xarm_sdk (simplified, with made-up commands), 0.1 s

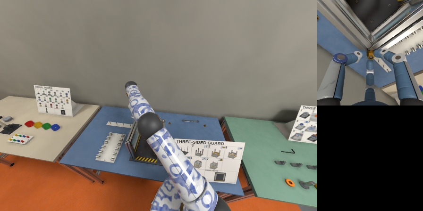R 525 408 260, -1 -1 -100, -36 93 0, 20, tips 0 -18 146, 16 9 146, -15 9 147. Base. Camera 23 165 853, 73 12 -67, 16 -99 0
arm.set_servo_cartesian([524.8, 408.2, 260.4, -179.8, -0.5, -159.0])
arm.set_gripper_position(119)
arm.move_thumb(0.0, -18.1, 146.3)
arm.move_index(15.9, 8.8, 146.1)
arm.move_middle(-15.3, 8.8, 146.5)
base.move(0.0, 0.0, 0.0)

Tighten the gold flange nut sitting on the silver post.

arm.set_servo_cartesian([524.9, 408.4, 260.0, -179.8, -0.5, -130.5])
arm.move_thumb(0.0, -17.7, 146.5)
arm.move_index(15.8, 8.8, 146.1)
arm.move_middle(-15.6, 9.0, 146.7)
base.move(0.0, -0.1, 0.0)
